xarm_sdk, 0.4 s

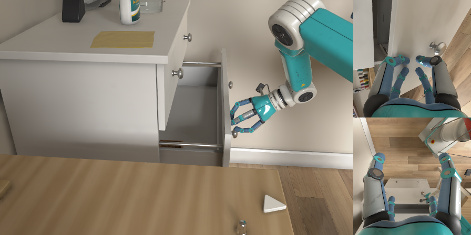R 397 -178 979, 1 0 -100, 0 100 0, 126, tips 0 -73 123, 72 0 123, 0 72 123, -72 0 123. L 575 211 696, 60 55 -58, 40 -83 -38, 25, tips 0 19 124, 16 0 121, 0 -19 123, -20 0 123. Camera -43 941 1212, 69 -56 -47, -63 -78 0
right.set_servo_cartesian([397.5, -178.1, 978.5, -179.9, 0.3, -180.0])
right.set_gripper_position(850)
right.move_thumb(0.0, -72.6, 123.2)
right.move_index(72.4, 0.0, 123.3)
right.move_middle(0.0, 72.4, 123.3)
right.move_ring(-72.4, 0.0, 123.3)
left.set_servo_cartesian([575.5, 211.0, 695.7, -146.4, -46.0, -0.2])
left.set_gripper_position(168)
left.move_thumb(0.0, 19.4, 123.5)
left.move_index(15.7, 0.0, 121.3)
left.move_middle(0.0, -18.9, 122.8)
left.move_ring(-19.8, 0.0, 123.2)

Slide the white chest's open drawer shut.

right.set_servo_cartesian([397.6, -178.0, 978.6, -179.9, 0.3, -180.0])
left.set_servo_cartesian([644.9, 281.0, 693.6, -130.5, -58.9, -9.3])
left.set_gripper_position(167)
left.move_thumb(0.0, 19.7, 123.6)
left.move_index(29.4, 0.0, 125.6)
left.move_middle(0.0, -19.2, 123.4)
left.move_ring(-20.1, 0.0, 123.3)
